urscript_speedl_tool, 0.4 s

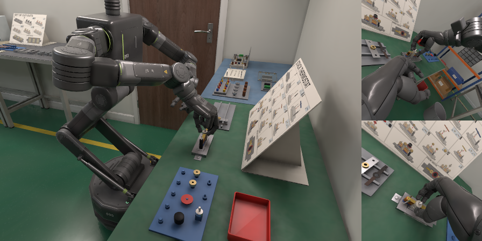R 93 436 694, 2 100 -2, 95 -3 -31, 17, tips 15 29 124, 24 61 125, 6 61 126, -10 41 59, -22 41 53. L -8 421 850, -67 21 -72, -73 0 68, 19, tips 15 -23 125, 15 -71 125, 6 -44 74, -10 -40 66, -21 -39 60. Base. Camera 491, 1 50 87, 100 -1 0

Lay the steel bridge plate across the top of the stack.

speedl(in_tool([0.000, 0.002, -0.068, 0.06, 0.02, 0.00]), a=5) # right
rq_move(186) # right
set_thumb([0.000, -0.007, 0.000]) # right
set_index([0.000, 0.012, 0.000]) # right
set_middle([0.000, 0.015, 0.000]) # right
set_ring([0.001, -0.006, 0.012]) # right
set_little([-0.001, -0.002, 0.011]) # right
speedl(in_tool([0.000, 0.000, 0.000, 0.00, 0.00, 0.00]), a=5) # left
rq_move(203) # left
set_thumb([0.000, 0.000, 0.000]) # left
set_index([0.000, 0.000, 0.000]) # left
set_middle([0.000, 0.000, 0.000]) # left
set_ring([0.000, 0.000, 0.000]) # left
set_little([0.000, 0.000, 0.000]) # left
set_base([0.000, 0.000, 0.000])
